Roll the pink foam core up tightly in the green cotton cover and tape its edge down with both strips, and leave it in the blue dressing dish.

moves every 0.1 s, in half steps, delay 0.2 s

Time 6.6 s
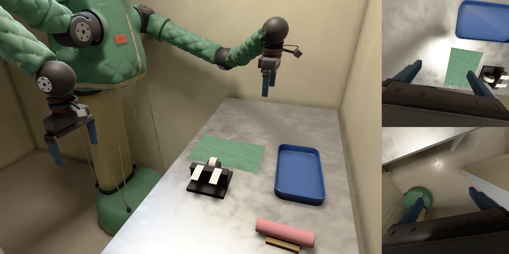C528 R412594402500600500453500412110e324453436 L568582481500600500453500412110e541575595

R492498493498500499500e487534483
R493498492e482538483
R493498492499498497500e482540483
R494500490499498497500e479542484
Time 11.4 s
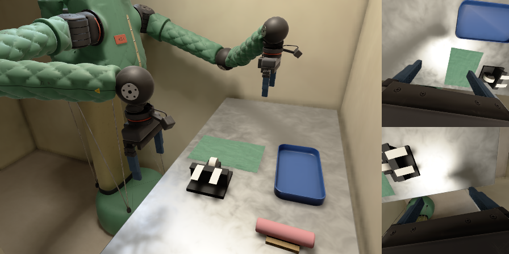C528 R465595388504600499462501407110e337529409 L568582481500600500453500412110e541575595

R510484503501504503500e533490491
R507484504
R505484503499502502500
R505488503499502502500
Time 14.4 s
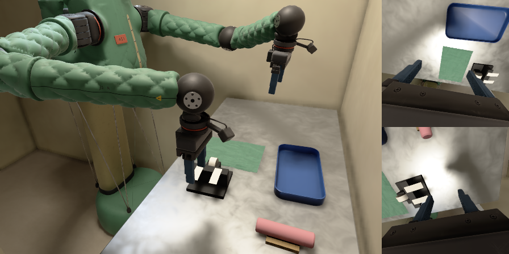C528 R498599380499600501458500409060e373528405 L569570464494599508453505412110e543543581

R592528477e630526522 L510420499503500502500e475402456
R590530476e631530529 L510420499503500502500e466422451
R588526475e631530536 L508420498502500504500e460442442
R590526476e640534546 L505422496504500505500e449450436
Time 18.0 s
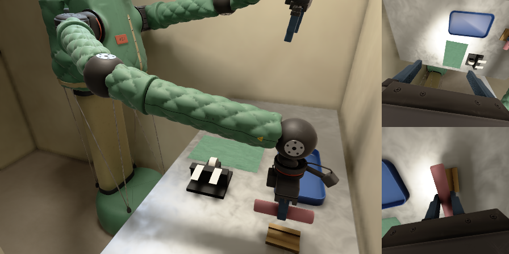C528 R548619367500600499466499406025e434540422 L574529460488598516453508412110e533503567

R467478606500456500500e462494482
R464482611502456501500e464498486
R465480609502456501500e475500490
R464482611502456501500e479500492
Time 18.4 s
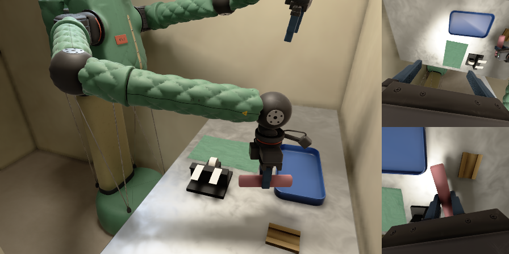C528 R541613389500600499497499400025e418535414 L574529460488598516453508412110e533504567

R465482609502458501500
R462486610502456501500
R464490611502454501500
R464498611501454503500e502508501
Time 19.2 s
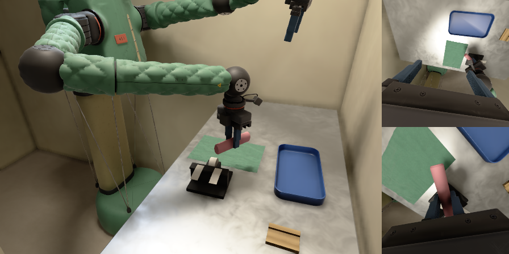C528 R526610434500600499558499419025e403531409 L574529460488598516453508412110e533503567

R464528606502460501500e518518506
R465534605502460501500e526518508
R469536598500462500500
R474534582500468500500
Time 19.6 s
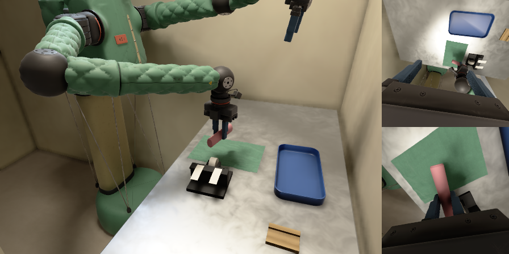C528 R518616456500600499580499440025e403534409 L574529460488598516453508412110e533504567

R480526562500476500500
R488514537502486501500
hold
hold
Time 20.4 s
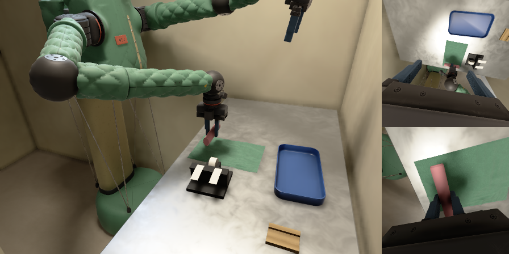C528 R513623472500600500592500460025e407538411 L574529459488598516453508412110e532504566

R496540500
R497534501e509518505
R496528502e510516506
R498514503498500499500e513508505 L496498507
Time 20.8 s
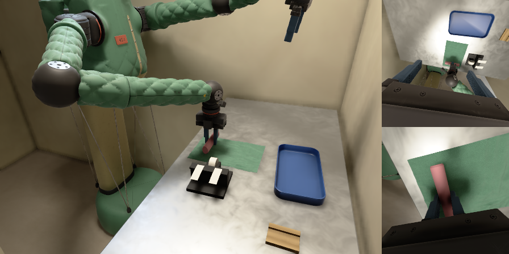C528 R512633471500600500592500460025e407542411 L574529460488598516453508412110e532504566

R498504503e510506503
Re511506504
hold
R499498502500500500525
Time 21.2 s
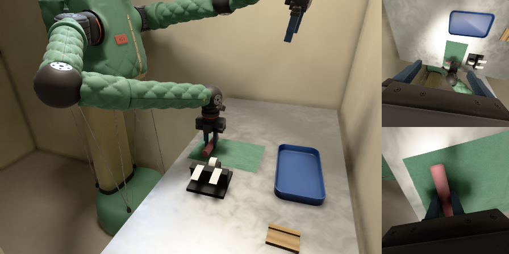C528 R512636471500600500591499460025e407543411 L574529460488598515453508412110e533504567

hold
hold
R500496504
hold
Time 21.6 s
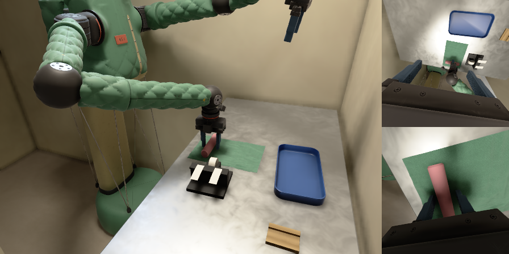C528 R512636471500600500591499460050e407543411 L574529460488598516453508412110e532504567

hold
R499492502
R498472503
R493452505
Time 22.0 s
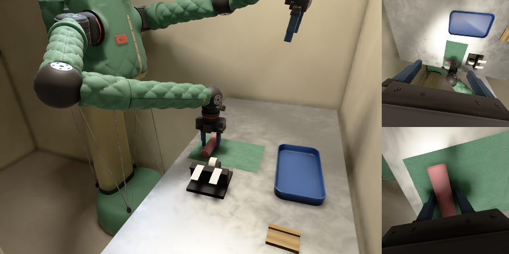C528 R512636471500600500591499460050e407543411 L574529460488598515453508412110e532504567

R470450515
R446460526
R441478531
R451494525
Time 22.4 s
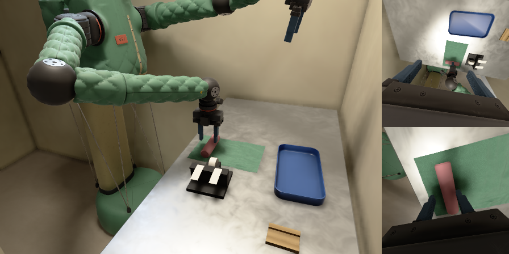C528 R508628473501600500591499460050e404540410 L574529460488598516453508412110e532504567

R472500516
hold
hold
hold
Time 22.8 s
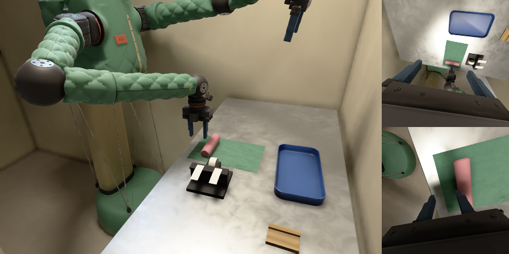C528 R500627477501600500592499460050e398540409 L574529460488598515453508412110e532504567

R493514505498500499474e506504501
R489532507499500497500
R492540507499500497500
R496540502
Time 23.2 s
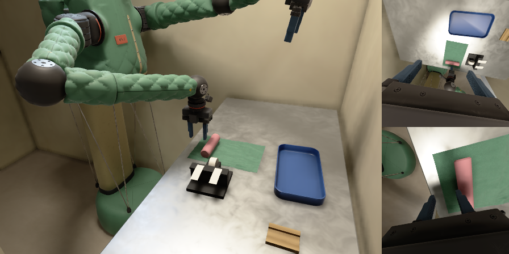C528 R499629477501600499592499460040e399540409 L574529460488598515453508412110e532504567

R496532502
R498520503
R501510503
R501508503
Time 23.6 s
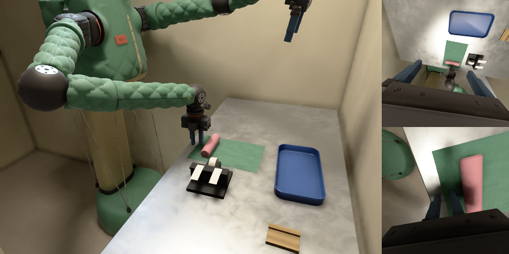C528 R498637478502600499591498460024e399544409 L574529460488598516453508412110e532504566

R498504503
R498500503
hold
hold
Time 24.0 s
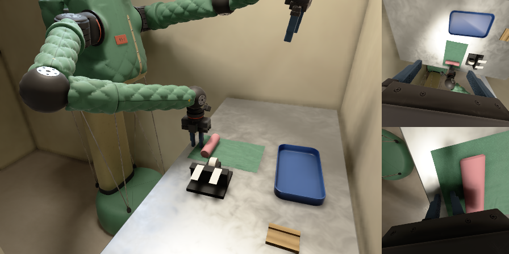C528 R498639478502600499591498460024e399545410 L574529460488598515453508412110e532504567

R499500502500500500476
hold
hold
R498502503
hold
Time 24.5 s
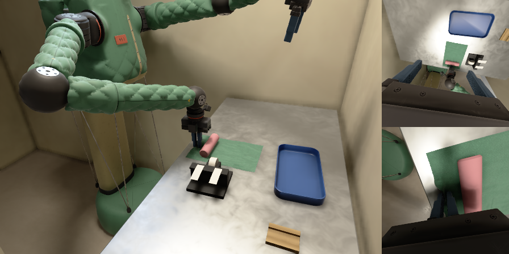C528 R498639478502600499591497460002e399545409 L574529460488598516453508412110e532504566

hold
hold
hold
hold
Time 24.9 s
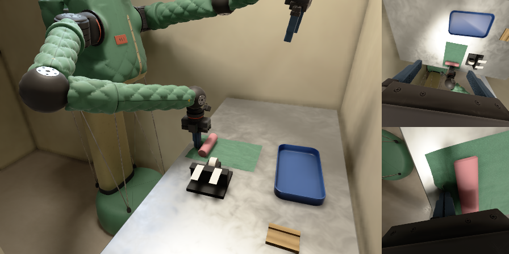C528 R498639478502600499591497460002e399545409 L574529460488598515453508412110e532504566

hold
hold
R504482500501500503500
R511462497
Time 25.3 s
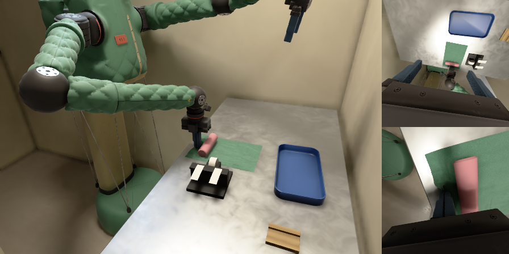C528 R498639478502600499591497460002e399545409 L574529460488598515453508412110e532504566

R520450493501500503500
R528452491e521482503
R537460489e529482505
R543472486
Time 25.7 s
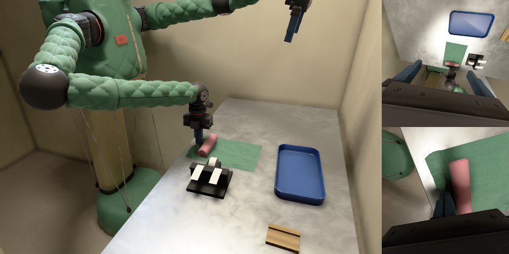C528 R501633476501600500591499460002e400543409 L574529460488598516453508412110e532504567

R546484480
R549492480
R548498481
R546498480
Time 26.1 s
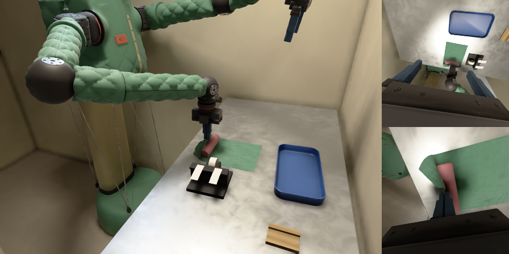C528 R510627473500600500592500460002e405540410 L574529460488598515453508412110e532504567

R545498482e539504513
R544498484e540504514
R545500482e542506515
R542504483
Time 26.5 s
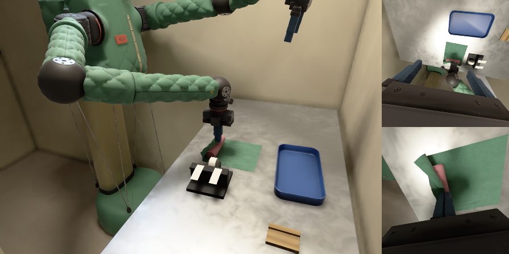C528 R520628468500600500592500460002e411540412 L574529460488598516453508412110e533504567

R539508485
R529516489
R520522493
R512524495
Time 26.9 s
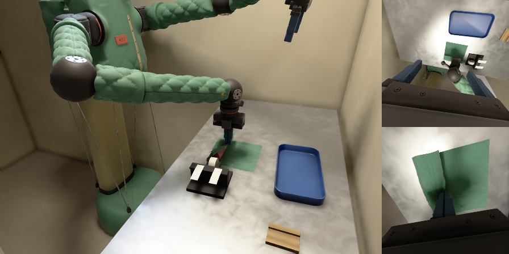C528 R530629464500600500591500460002e417540414 L574529460488598515453508412110e532504567

R506522501
R503522502
R501520503
R499520502
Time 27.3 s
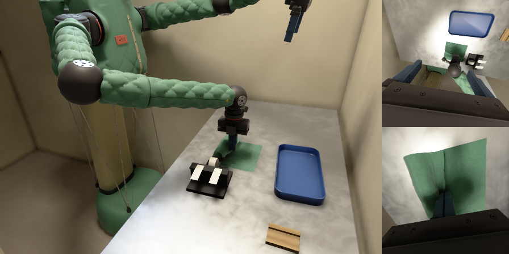C528 R533635462500600500591500460002e420543416 L574529460488598515453508412110e532504567

R499512502
hold
R498500503
hold
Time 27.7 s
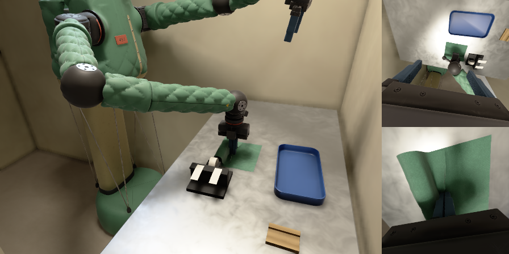C528 R533639462500600500592500460002e421546417 L574529460488598515453508412110e532504567

hold
R493500505
R489500507
R486500508
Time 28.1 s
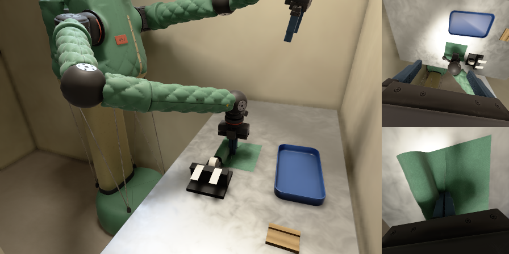C528 R533639462500600500592499460002e421546417 L574529460488598515453508412110e532504567

R486500508
R489500507
hold
hold
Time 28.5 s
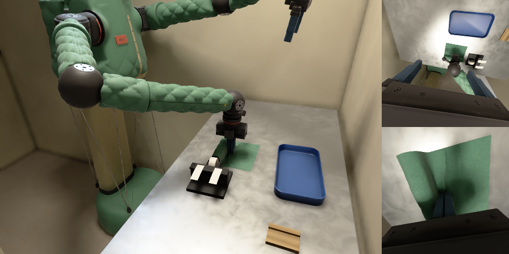C528 R531639463501600500592499460002e419546416 L574529460488598516453508412110e532504567

hold
hold
R499496502
hold
hold
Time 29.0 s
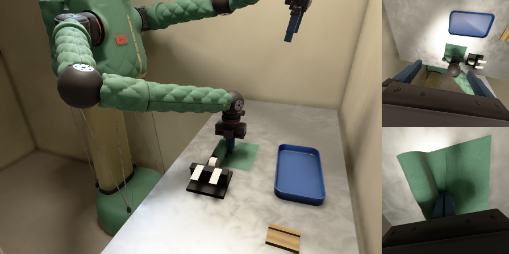C528 R531639463500600500592499460002e419546416 L574529460488598515453508412110e532504567

hold
R498496503500500500514
hold
hold
hold
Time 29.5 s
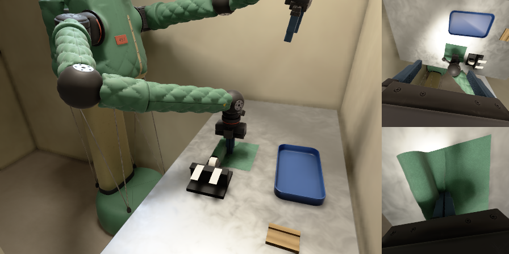C528 R531639463500600500592500460002e419546416 L574529460488598516453508412110e532504567

hold
hold
R501498503
R504498500
R508496498
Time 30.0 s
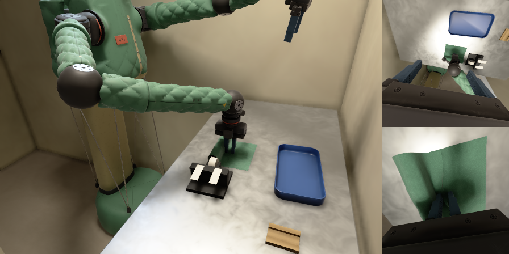C528 R530639463500600500592500460016e419546416 L574529460488598516453508412110e532504567

R508492498
R507478500
R503452502
R495438504500506500500
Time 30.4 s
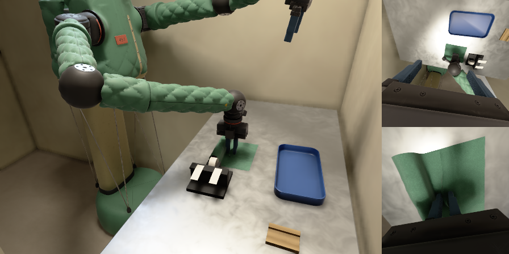C528 R532638463500600500591500460016e420546416 L574529460488598515453508412110e532504567

R483446509500522500500
R471462514500544500500e493490496
R459476518500566500500
R451486525500578500500
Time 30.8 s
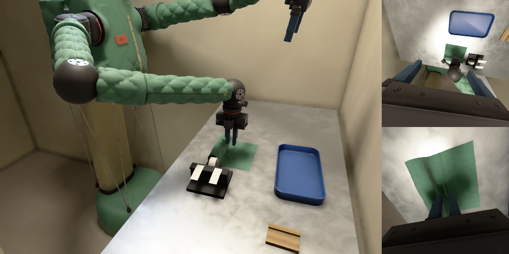C528 R530628463501600500586499450016e418542415 L574529460488598515453508412110e533504567

R446492526499584502500
R451492525499580502500e478512494
R460492521500564500500e484506495
R470494515500546500500
